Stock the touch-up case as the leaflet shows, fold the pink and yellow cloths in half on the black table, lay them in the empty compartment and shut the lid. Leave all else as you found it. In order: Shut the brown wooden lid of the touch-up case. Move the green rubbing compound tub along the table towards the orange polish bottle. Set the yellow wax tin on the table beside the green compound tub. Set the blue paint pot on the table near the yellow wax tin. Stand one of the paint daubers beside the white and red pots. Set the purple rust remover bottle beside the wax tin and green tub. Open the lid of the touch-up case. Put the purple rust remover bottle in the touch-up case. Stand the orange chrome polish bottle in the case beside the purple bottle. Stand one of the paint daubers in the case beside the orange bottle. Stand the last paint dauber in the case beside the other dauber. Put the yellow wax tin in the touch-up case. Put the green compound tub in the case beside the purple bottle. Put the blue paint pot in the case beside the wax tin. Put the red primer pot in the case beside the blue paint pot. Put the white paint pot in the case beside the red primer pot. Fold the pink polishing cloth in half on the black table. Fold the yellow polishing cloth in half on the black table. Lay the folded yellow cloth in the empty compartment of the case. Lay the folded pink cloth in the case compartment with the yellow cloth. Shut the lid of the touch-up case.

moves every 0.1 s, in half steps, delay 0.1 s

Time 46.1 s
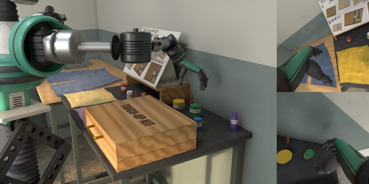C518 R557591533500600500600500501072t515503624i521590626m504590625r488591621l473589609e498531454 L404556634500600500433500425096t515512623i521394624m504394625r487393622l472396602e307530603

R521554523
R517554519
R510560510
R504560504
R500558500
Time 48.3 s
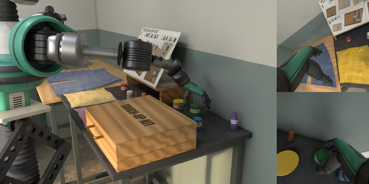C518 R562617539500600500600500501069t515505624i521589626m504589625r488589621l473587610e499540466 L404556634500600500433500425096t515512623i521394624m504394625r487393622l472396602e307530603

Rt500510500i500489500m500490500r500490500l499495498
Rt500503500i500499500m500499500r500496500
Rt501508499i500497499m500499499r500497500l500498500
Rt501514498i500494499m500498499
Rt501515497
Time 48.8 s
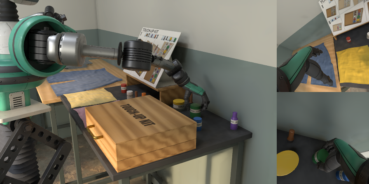C518 R562617539500600500600500501044t515518624i521578625m504577625r488575621l472578609e499540466 L404556634500600500433500425096t515512623i521394624m504394625r487393622l472396602e307530603

Rt501515497i500490499m500494499r500498500l500498500
Rm500493499r500497500l500496500
Ri499489499
Rt501515497
Rt501515497
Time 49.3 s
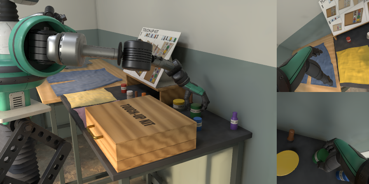C518 R562617539500600500600500501041t515520624i521577625m504576625r488572621l472573609e499540466 L404556634500600500433500425096t515512623i521394624m504394625r487393622l472396602e307530603

R500492500t500513498i500491499m501495499
R500480500t500512498
R500462500i500492498e502480492
R500444500t501511498i500493499m500496499
R500428500t501510498
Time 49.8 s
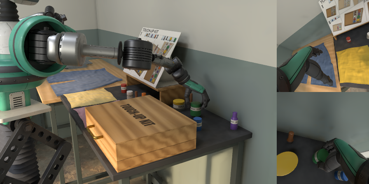C518 R562613539500600500600500501041t515520624i521577626m504576625r488571621l472573609e499539465 L404556634500600500433500425096t515512623i521394624m504394625r487393622l472396602e307530603

R498418500
R494420500t501511498i499493499
R488426502
R480436501500498500500
R468446505500494502500e499478482
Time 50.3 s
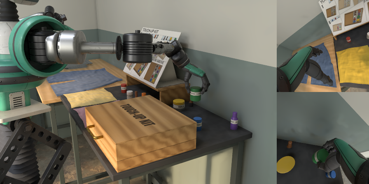C518 R561594539500600500600500501042t515519624i521577625m504576625r488571621l472573609e499533461 L404556634500600500433500425096t515512623i521394624m504394625r487393622l472396602e307530603

R456458507500492502500e499478482
R444468508500488500500
R434478508500484500500
R426488510500482500500
R420494512500482500500
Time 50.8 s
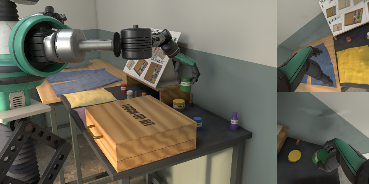C518 R549584540500600500600500510042t515519624i521577625m504576625r488571621l472573609e499529455 L404556634500600500433500425096t515512623i521394624m504394625r487393622l472396602e307530603

R416498514500484500500
R416498512500484502500
R416498514500482502500
R416500512500482502500
R416500512500484500500e500494502
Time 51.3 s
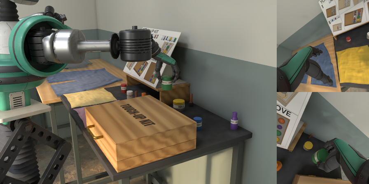C518 R527583544500600501597500525042t515519624i521577625m504576625r488571621l472573609e498529451 L404556634500600500433500425096t515512623i521394624m504394625r487393622l472396602e307530603

R416500512498484500500
R416498514498484500500
R416498514500482502500
R416498514500482502500
R416500512500482502500
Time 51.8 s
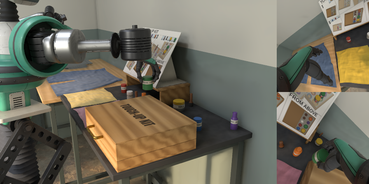C518 R506583547500600500592500539042t515519624i521577625m504576625r488571621l472573609e498529452 L404556634500600500433500425096t515512623i521394624m504394625r487393622l472396602e307530603

R416500514500484500500
R418502512500484500500e503496530
R422508512500484500500e503496532
R432518510500484500500e503502528
R444530508500486502500
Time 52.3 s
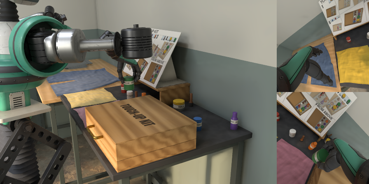C518 R484584550500600500585500552042t515519624i521577625m504576625r488571621l472573609e499528459 L404556634500600500433500425096t515512623i521394624m504394625r487393622l472396602e307530603

R458540507500490502500
R468550505
R480560503
R492572502
R498574500e498526512
